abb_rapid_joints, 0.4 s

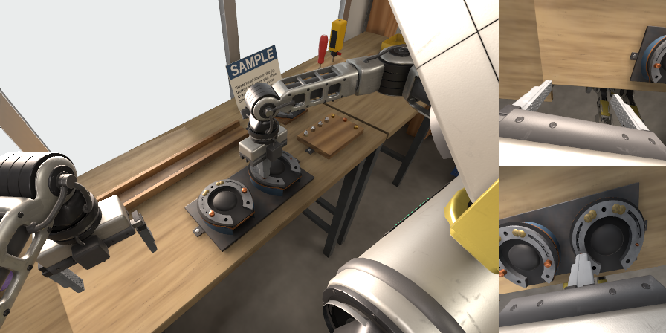R joints 89 17 -94 89 -91 86 -115, 447 -23 75, 0 0 -100, 12 -99 0, 0. L joints 98 78 -86 117 -83 100 -142, 360 343 167, 0 0 -100, -3 -100 0, 110. Torso joints 405. Base. Camera 62 246 582, 60 -35 -72, -56 -83 -6
T_ROB_R: MoveAbsJ [89.1,17.1,-93.5,89.1,-90.9,86.1,-115.0], vmax, fine, tool0;
T_ROB_R: g_MoveTo 0.0;
T_ROB_L: MoveAbsJ [98.3,77.8,-85.8,116.8,-82.6,100.4,-142.1], vmax, fine, tool0;
T_ROB_L: g_MoveTo 110.0;
Set_torso [405.2];
Set_base [0.0,0.0,0.0];

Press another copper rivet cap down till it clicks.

T_ROB_R: MoveAbsJ [87.0,16.6,-94.9,87.7,-92.5,84.4,-115.7], vmax, fine, tool0;
T_ROB_L: MoveAbsJ [98.2,77.3,-85.9,116.0,-82.7,100.4,-142.4], vmax, fine, tool0;
Set_torso [404.3];
Set_base [-0.1,0.0,0.0];
